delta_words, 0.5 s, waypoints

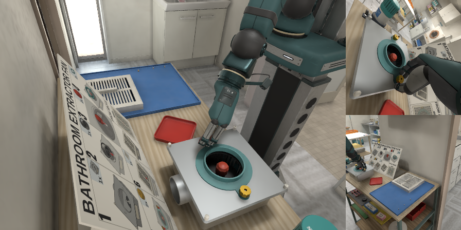R 111 394 398, -24 97 6, -33 -2 -94, 26, tips 15 26 124, 21 68 125, 5 67 125. Base. Camera 496, 3 64 77, 100 -5 0

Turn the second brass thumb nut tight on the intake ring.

R right 3 up 2 near 1 tipaway 7 ccw 27 tipleft 27 close 1t500500500i500500500m500500500 B500500500
